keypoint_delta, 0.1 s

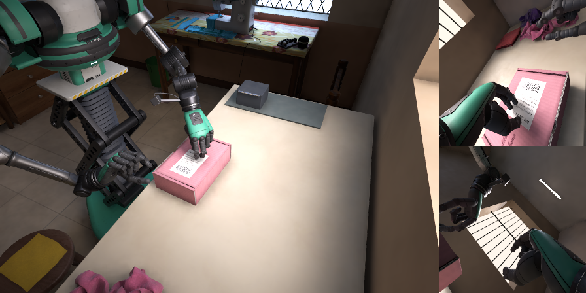R -201 544 509, 93 7 -36, 19 -94 29, 22, tips 15 20 124, 15 71 125, 7 44 74, -10 40 66, -22 39 60. L -77 605 661, 1 100 0, -42 0 91, 24, tips 15 -28 125, 24 -68 125, 6 -65 125, -10 -40 66, -21 -39 60. Base. Camera 697, 0 66 75, 100 0 0

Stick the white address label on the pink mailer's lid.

R468479472499504499500495502t500499500i499503500m500500499r500500499l500500500 L487495479502501496499501504t500500500i499503500m500500500r500500500l500500500 B500500500
